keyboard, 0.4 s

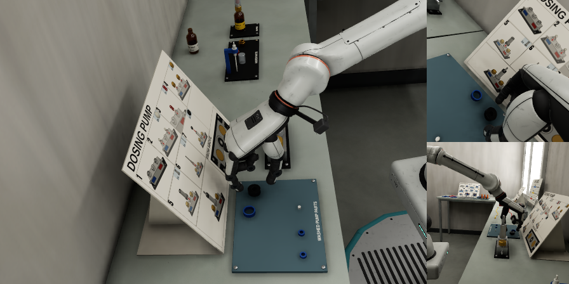R -8 744 705, -1 100 0, -98 -1 -19, 32, tips 21 29 177, 21 104 178, 9 62 105, -14 57 94, -31 55 84. Camera 793, -9 65 75, 99 14 0

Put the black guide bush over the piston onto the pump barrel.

> a3 f15 s1 e1 x11 thumb 0 5 0 index 0 -5 0
